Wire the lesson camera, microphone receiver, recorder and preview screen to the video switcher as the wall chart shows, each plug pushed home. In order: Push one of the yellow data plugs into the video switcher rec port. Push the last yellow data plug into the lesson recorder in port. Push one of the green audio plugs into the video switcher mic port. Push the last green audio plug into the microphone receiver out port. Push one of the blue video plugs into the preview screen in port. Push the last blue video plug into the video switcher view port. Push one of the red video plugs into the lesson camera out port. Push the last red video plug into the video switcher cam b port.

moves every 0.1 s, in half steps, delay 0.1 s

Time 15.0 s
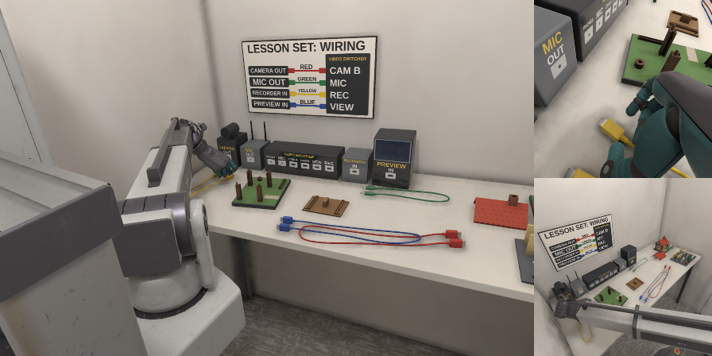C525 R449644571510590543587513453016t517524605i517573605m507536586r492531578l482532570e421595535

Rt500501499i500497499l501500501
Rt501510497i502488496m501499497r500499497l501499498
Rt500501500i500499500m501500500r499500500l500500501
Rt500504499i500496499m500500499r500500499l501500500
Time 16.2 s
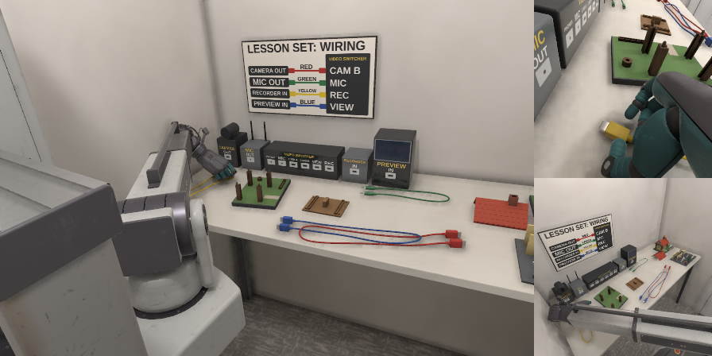C525 R450648573529590534574501433012t517526604i517569605m507536587r492532578l481533571e417601546

R504518501
R502512501
hold
Ri500501501
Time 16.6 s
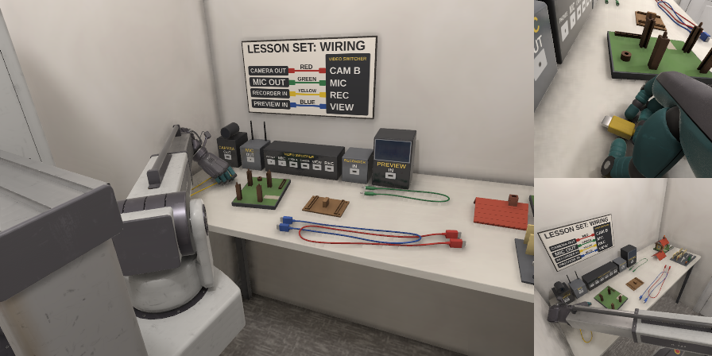C525 R451651573530590532572500430012t517526604i517569604m507536587r492532578l481533571e417605549

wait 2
Rt500503500i500498500
R503504499t500505500i500496500
hold
Ri500496500
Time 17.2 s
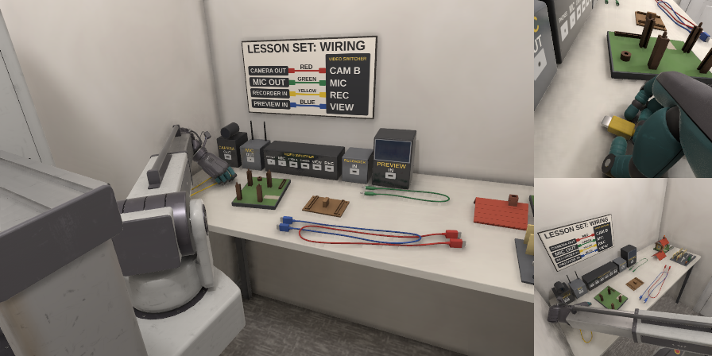C525 R451651573530590532572500430008t517529604i518567604m507536587r492532578l481533571e417605549

Rt500502500i500496500
Ri501496500
Rt500502500i501496500
Rt500503501i501496500
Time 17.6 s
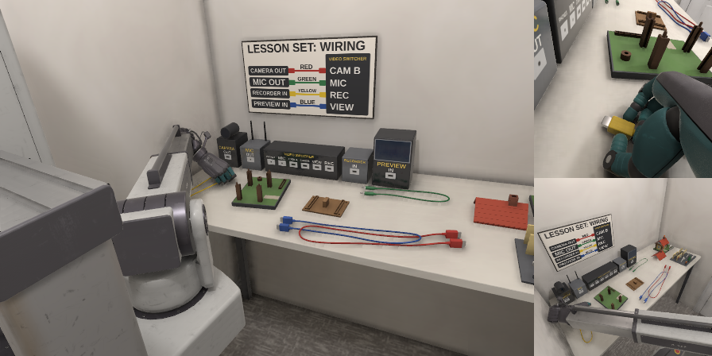C525 R451651573530590532572500430004t518531604i519562604m507536587r492532578l481533571e417605549

Rt499504500i500496499
Rt500503499m500500499l501500500
R502500501t500509496i501490495m500499496r500499496l501499497
R503496499t501515492i503485490m500498496l502499496
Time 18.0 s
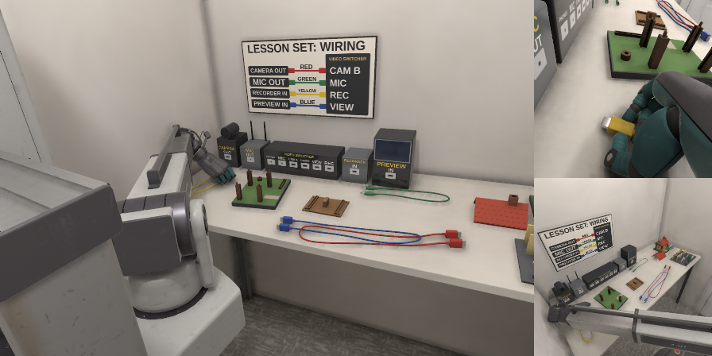C525 R451651573530590532572500430001t518532604i518561604m507536586r492532578l482532570e417605549

R503490499i503486491m500498496r500499496
R503484499t501510495i502491495m500498496r500499496l502500496
R502478501t501508496i501493496m500498496r500499496l502499496
R502476501m500499496r500499496
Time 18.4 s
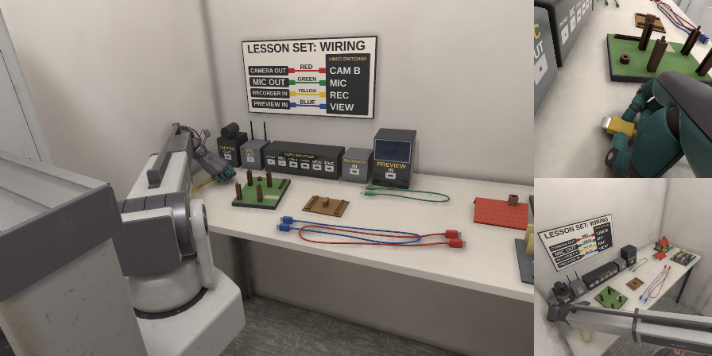C525 R451650573530590532572500430000t518533604i519559604m507534582r492531574l483531566e417604549

R502474501i501492496m500499496r500499496l501499496
R503474499m500499496r500499496l501499496
R503478499m500499496r500499496
Rm500499496r500499496l500500498
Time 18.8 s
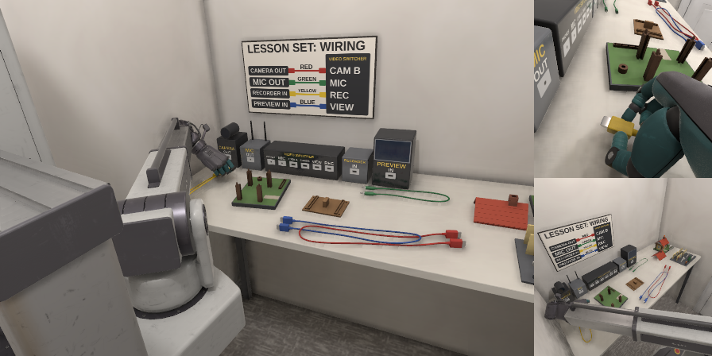C525 R451643573530590532572500431000t518534604i519560604m507532576r492529569l484530560e417599549

hold
Rm500500497r500500496l500501499
hold
R507498500
R518494502m500501498r500500497l500501499
